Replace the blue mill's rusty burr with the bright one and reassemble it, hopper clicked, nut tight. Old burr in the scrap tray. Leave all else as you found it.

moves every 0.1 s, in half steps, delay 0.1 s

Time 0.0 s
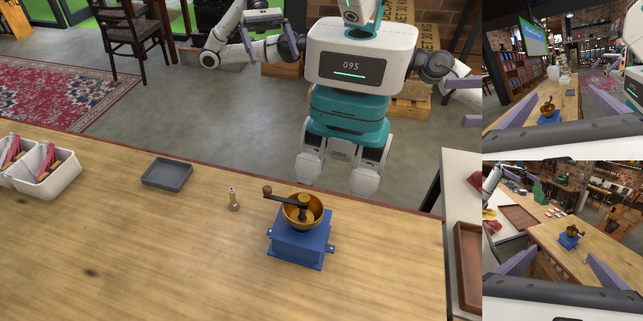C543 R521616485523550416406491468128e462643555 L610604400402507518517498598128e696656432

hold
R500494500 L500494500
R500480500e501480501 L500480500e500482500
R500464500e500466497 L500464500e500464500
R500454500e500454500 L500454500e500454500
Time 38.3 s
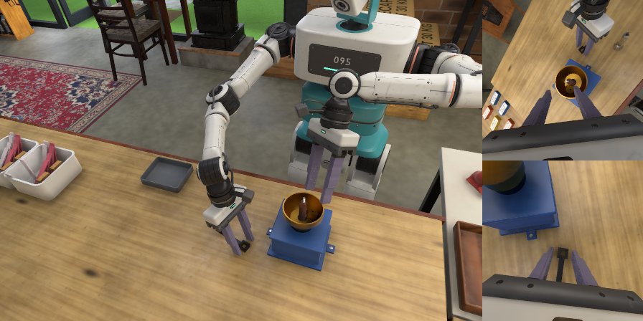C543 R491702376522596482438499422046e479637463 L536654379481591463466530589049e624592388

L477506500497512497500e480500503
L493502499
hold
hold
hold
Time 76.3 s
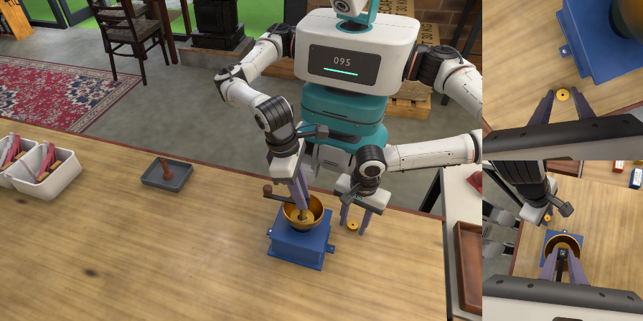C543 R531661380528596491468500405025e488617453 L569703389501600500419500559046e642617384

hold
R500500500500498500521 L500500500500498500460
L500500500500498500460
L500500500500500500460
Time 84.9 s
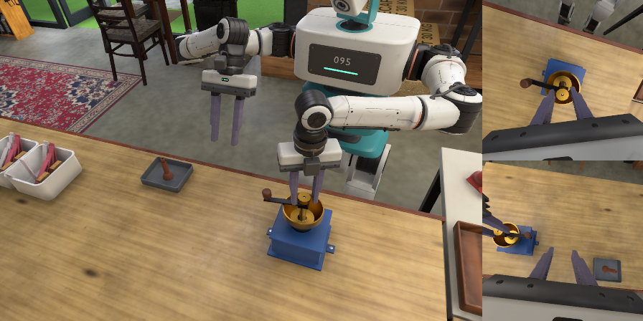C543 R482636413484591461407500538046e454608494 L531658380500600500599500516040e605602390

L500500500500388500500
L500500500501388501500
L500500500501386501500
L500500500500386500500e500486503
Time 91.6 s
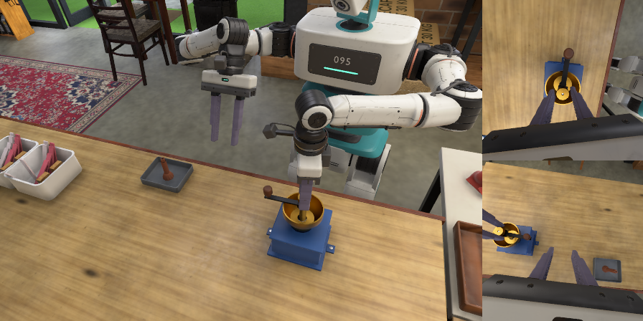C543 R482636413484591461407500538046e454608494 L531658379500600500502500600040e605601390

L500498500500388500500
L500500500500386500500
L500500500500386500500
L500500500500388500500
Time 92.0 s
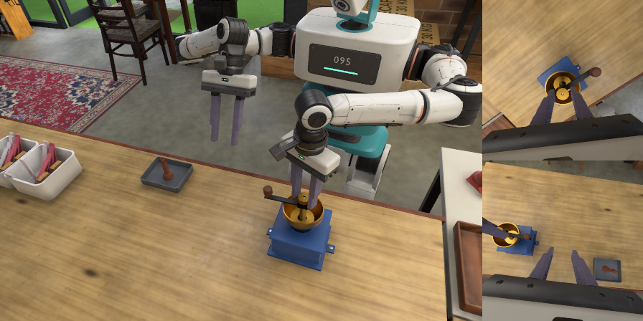C543 R482636413484591461407500538046e454608494 L531658379500600500426500567040e605598391

L500500500500388500500
L500500500500388500500
L500500500500388500500
L500500500500412500460
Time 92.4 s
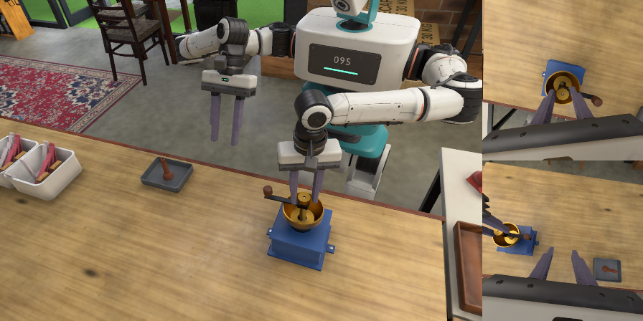C543 R482636413484591461407500538046e454608494 L531658379500600500401500488040e605597391

L500500500500458500500
hold
hold
L500500500500500500500
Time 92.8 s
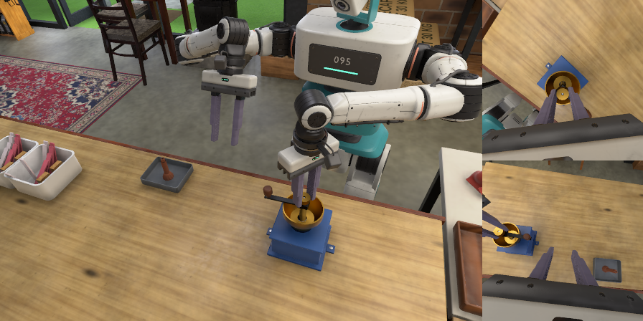C543 R482636413484591461407500538046e454608494 L531658379500600500413500450030e605596391

hold
L500500500500526500500
L500500500500572500500
L500500500500602500500
L500500500500610500500
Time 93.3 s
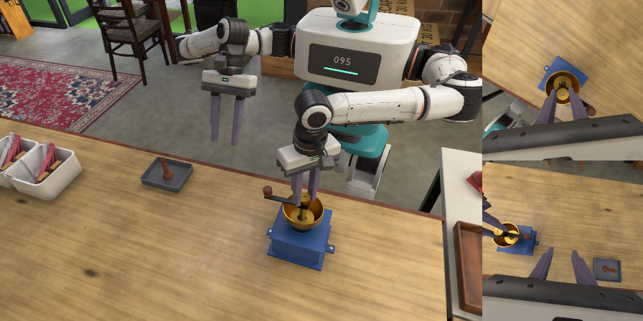C543 R482636412484591461407500538046e454608494 L531658379500600500404500474030e605596391

L500500500500612500500e500500500
L500500500500614500500
L500500500500614500500
L500500500500612500500
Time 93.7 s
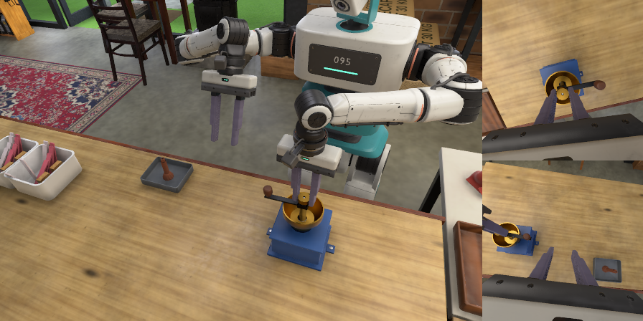C543 R482636413484591461407500538046e454608494 L531658379500600500416500555030e605597391

L500500500500612500500
L500500500499614501500
L500500500499614501500
L500500500499614499500
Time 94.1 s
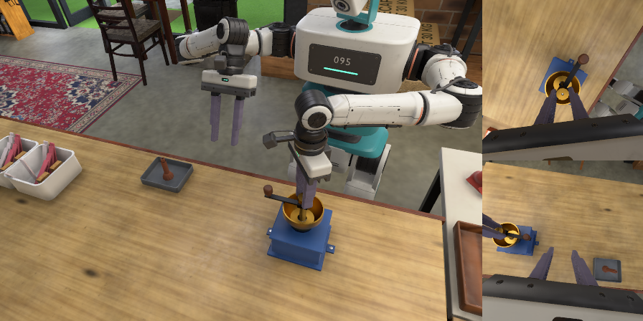C543 R482636412484591461407500538046e454608494 L531658380499600500487500599030e605600390

L500500500499612499500
L500500500499612501500
L500500500499614501500
L500500500497614500500
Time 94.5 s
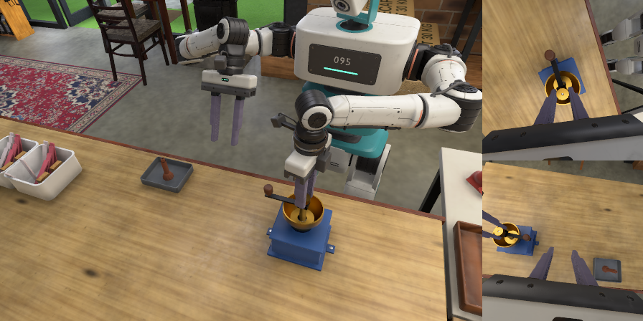C543 R482636412484591461407500538046e454608494 L531658380499600500566500575030e605601390

L500500500497612500500
L500500500499612501500
L500500500500614500500
L500500500500614500500
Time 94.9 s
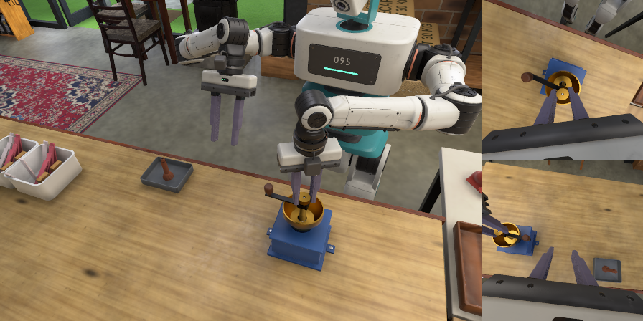C543 R482636412484591461407500538046e454608494 L531658380500600500600500500030e604603390

L500500500499614501500
L500500500499614501500
L500500500500586500500
L500500500500542500500
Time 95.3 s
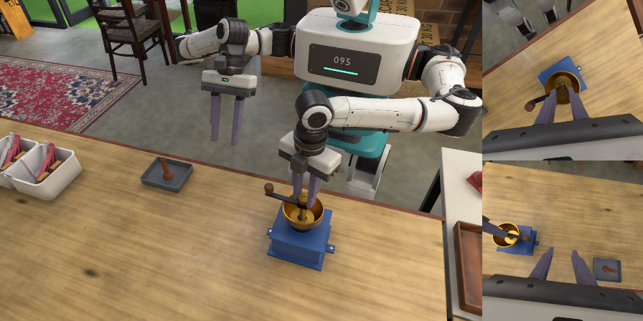C543 R482636412484591461407500538046e454608494 L531658380499600500564500424030e604604390

hold
hold
L500500500500500500510
hold
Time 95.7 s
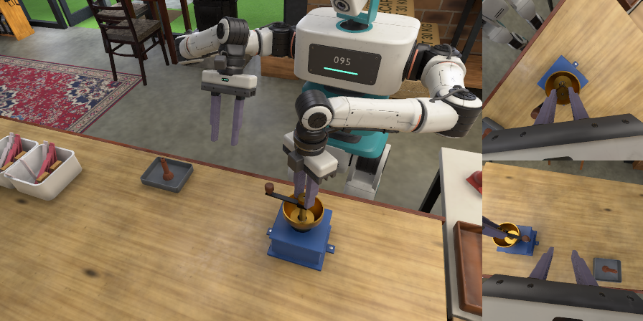C543 R482636413484591461407500538046e454608494 L531658380499600500549500413030e604604390

hold
hold
L500500500500492500500
L500500500500452500500
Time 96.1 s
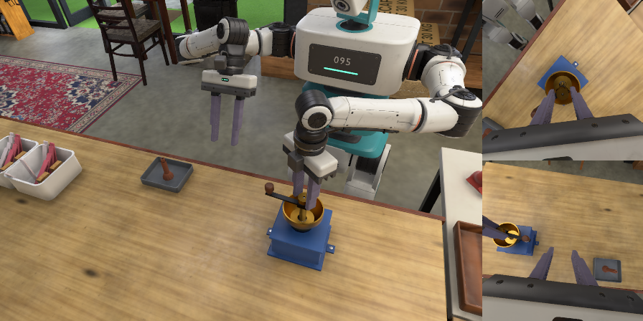C543 R482636413484591461407500538046e454608494 L531658380499600500549500413040e604604390

L500500500500410500500
L500500500500390500500
L500500500500386500500e501490501
L500500500500388500500
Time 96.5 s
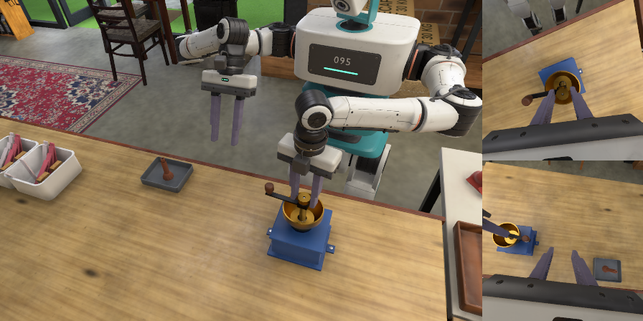C543 R482636413484591461407500538046e454608494 L531658379500600500588500453040e604604390

L500500500501388501500
L500500500501386501500
L500498500500386500500
L500498500500388500500
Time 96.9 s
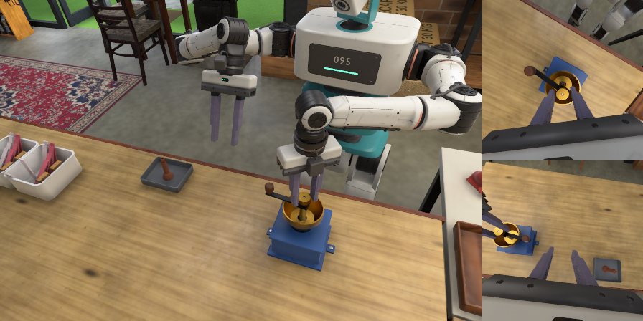C543 R482636412484591461407500538046e454608494 L531658379500600500593500536040e605602390

L500500500500388500500
L500502500501386501500
L500502500501386501500
L500500500500388500500
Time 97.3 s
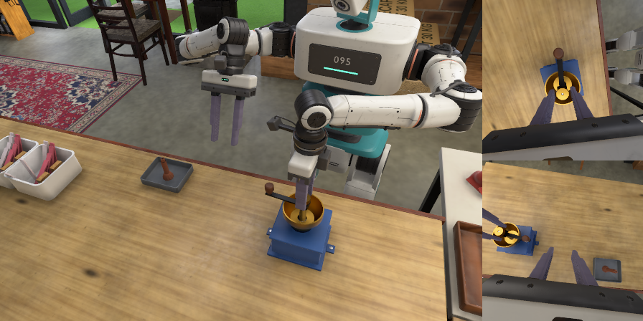C543 R482636413484591461407500538046e454608494 L531658380500600500534500594040e605601390

L500498500500388500500e503488503
L500498500500388500500
L500500500500388500500
L500502500500386500500
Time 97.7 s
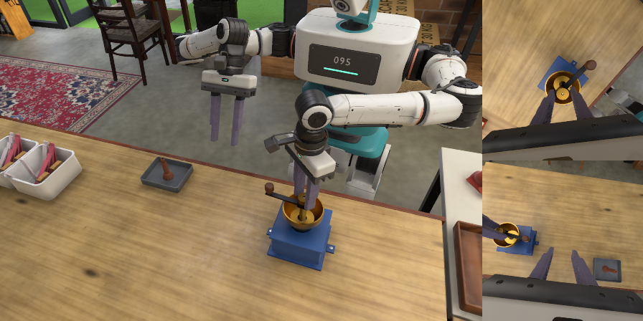C543 R482636413484591461407500538046e454608494 L531658379500600500451500587040e605599390

L500500500500386500500
L500498500500388500500
L500500500500388500500
L500502500500388500500
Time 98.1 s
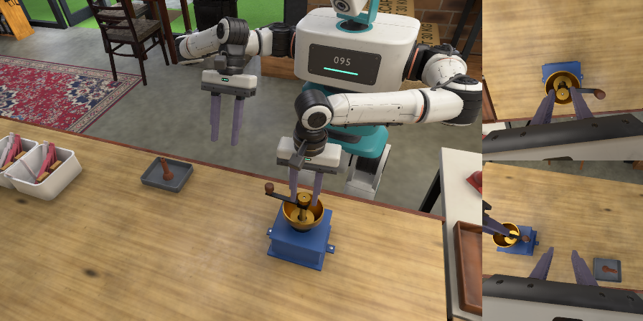C543 R482636413484591461407500538046e454608494 L531658380500600500402500520040e605598391

L500500500501394501460e503484503
L500500500500434500500
L500498500500478500500
hold
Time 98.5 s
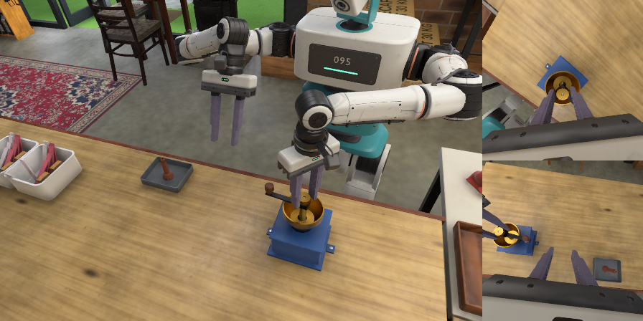C543 R482636412484591461407500538046e454608494 L531658379500600500413500452040e605595391

L500500500500500500500
hold
L500500500500508500500
L500500500500548500500
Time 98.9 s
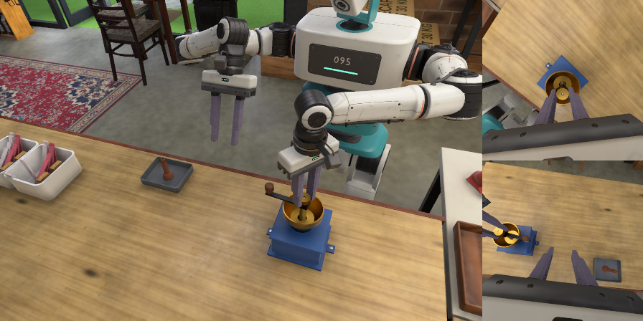C543 R482636413484591461407500538046e454608494 L531658380500600500413500450030e605595391

L500500500500592500500
L500500500500612500500
L500500500500616500500
L500500500500616500500
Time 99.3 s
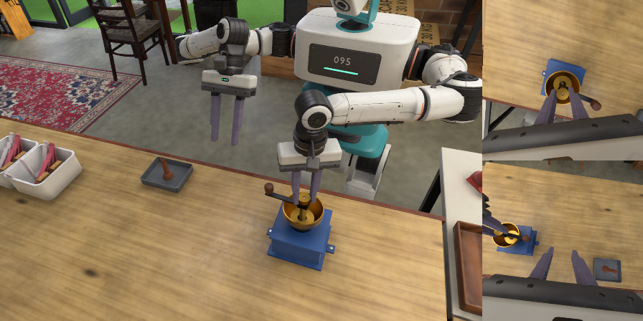C543 R482636412484591461407500538046e454608494 L531658380500600500400500506030e605597391

L500500500499614501500
L500500500499614501500
L500500500500616500500
L500500500499616499500
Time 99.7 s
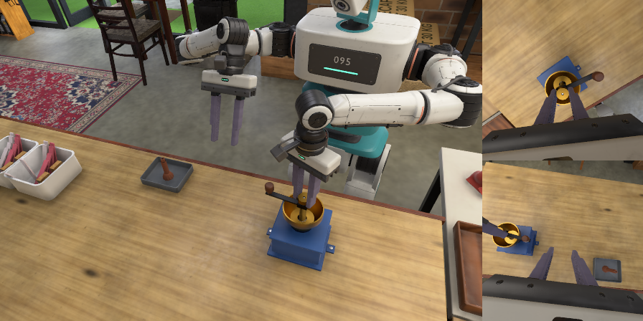C543 R482636412484591461407500538046e454608494 L531658380499600500440500580030e605599390

L500500500497616500500
L500500500500616500500
L500500500499616499500
L500500500497616500500
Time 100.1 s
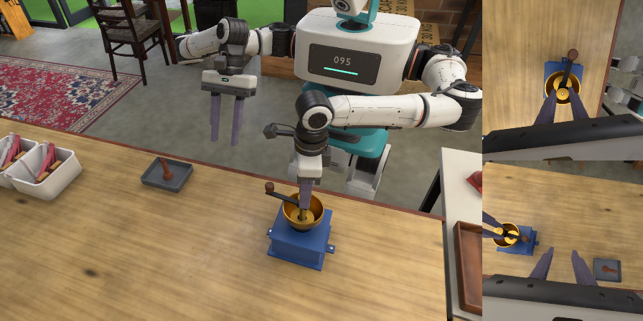C543 R482636412484591461407500538046e454608494 L531658379500600500523500597030e605601390

L500500500499616501500
L500500500499614501500
L500500500499614501500
L500500500499616501500
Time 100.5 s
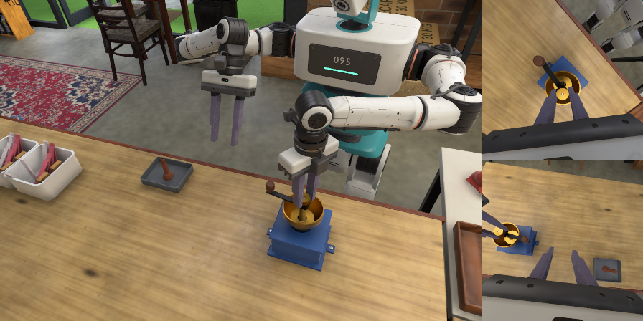C543 R482636412484591461407500538046e454608494 L531658379500600500590500545030e605602390

L500500500499616501500
L500500500499616501500
L500500500499616501500
L500500500500618500500
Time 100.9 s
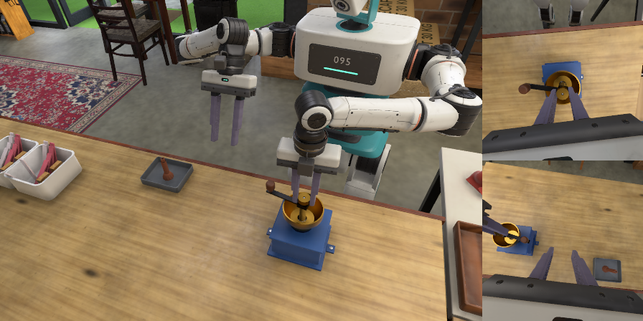C543 R482636413484591461407500538046e454608494 L531658379500600500592500461030e604604390

L500500500499610499500
L500500500500570500500
L500500500500528500500
L500500500
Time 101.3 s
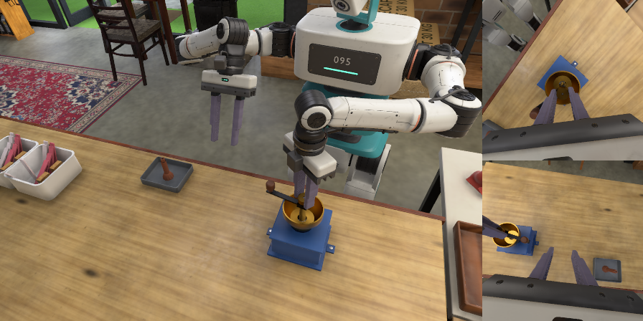C543 R482636413484591461407500538046e454608494 L531658379500600500544500410030e604604390

hold
L500500500500502500530
hold
hold
hold
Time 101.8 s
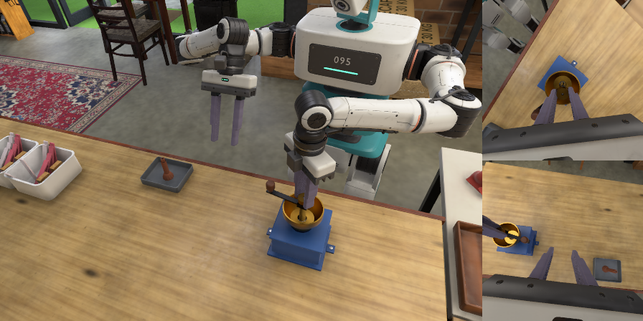C543 R482636413484591461407500538046e454608494 L531658379500600500542500409038e604604390

hold
hold
L500498500
L500482500
L501462501
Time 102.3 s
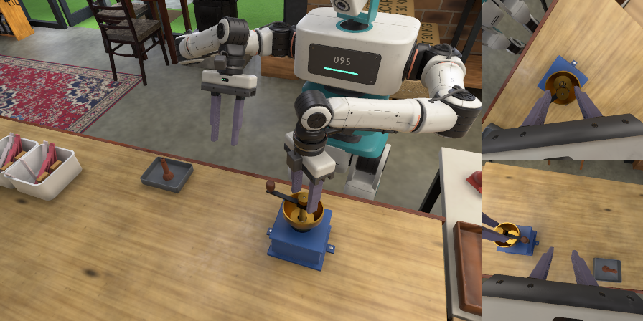C543 R482636413484591461407500538046e454608494 L531658379500600500541500409060e604604390

L506442503
L514432503499498501500
L540444505490480510500e562466488
L567464509483460520500e610482474
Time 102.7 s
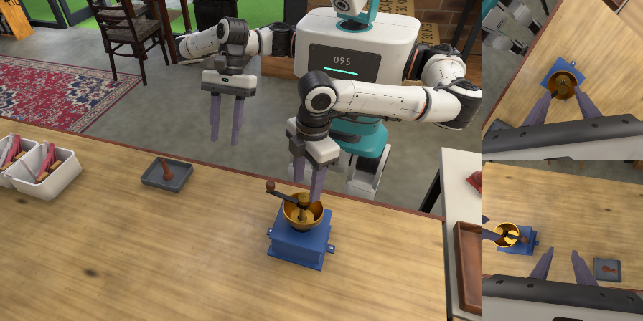C543 R482636413484591461407500538046e454608494 L532647380499600499541500409060e604599391

L582480511483452526500e627494477
L582486511485450527500e623502486
L575490512487454527500e613506496
L568492511489458526500
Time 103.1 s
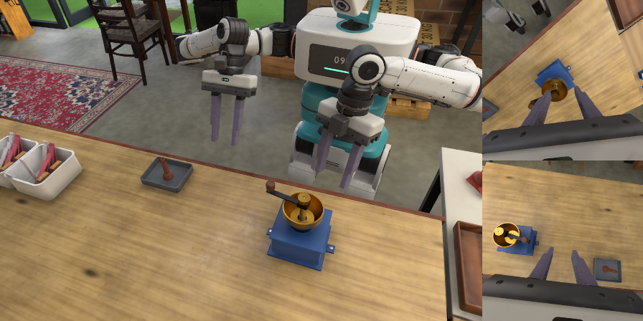C543 R482636412485591461407501538046e454608494 L548641382484597483569499428060e630596386

L554492508494468520500
L537494505497480514500
L516498501
L503500500500498500500
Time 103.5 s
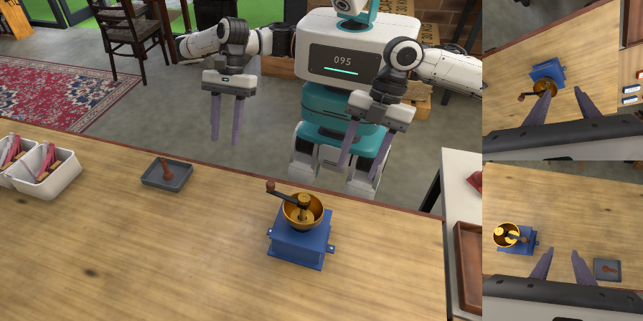C543 R482636413485591461407501538046e454608494 L560639384474593472584508446060e648598387

hold
hold
hold
hold
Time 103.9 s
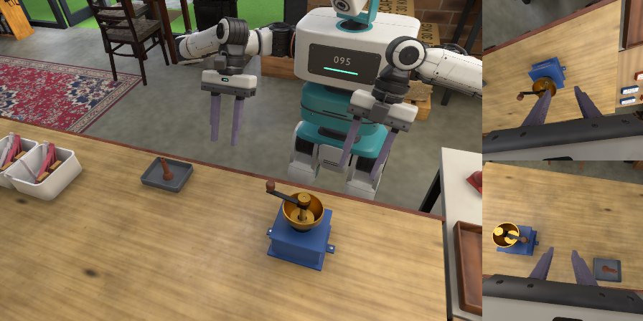C543 R482636413484591461407500538046e454608494 L560639384474592472585508447060e648598388

hold
hold
hold
hold
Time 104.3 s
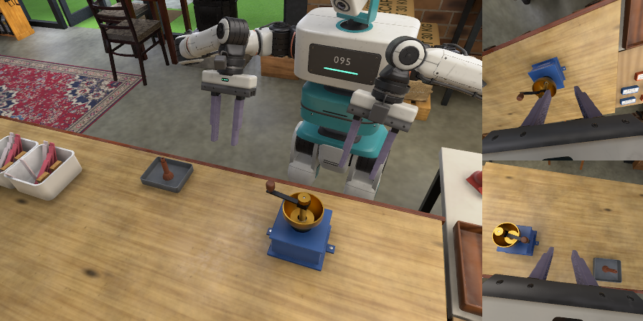C543 R482636413484591461407500538046e454608494 L560639384474593472585508447060e648598388

hold
hold
hold
hold
